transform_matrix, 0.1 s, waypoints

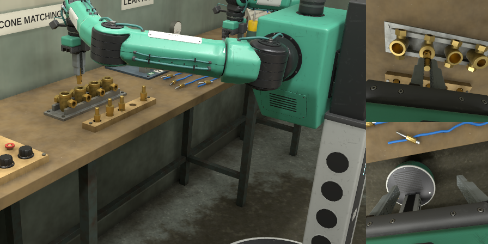R 424 -267 147, 0 0 -100, 0 -100 0, 110. L 715 263 129, -1 0 -100, 0 -100 0, 12. Base. Camera -413 1454 659, 47 -79 -40, -84 -54 6
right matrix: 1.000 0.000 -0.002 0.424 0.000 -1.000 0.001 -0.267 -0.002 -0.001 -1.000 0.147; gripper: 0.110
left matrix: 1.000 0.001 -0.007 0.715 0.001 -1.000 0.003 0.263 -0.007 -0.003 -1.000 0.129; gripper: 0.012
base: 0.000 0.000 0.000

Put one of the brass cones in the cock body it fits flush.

right matrix: 1.000 0.000 -0.001 0.424 0.000 -1.000 0.000 -0.267 -0.001 0.000 -1.000 0.147
left matrix: 1.000 0.001 -0.001 0.713 0.001 -1.000 0.001 0.263 -0.001 -0.001 -1.000 0.124; gripper: 0.000
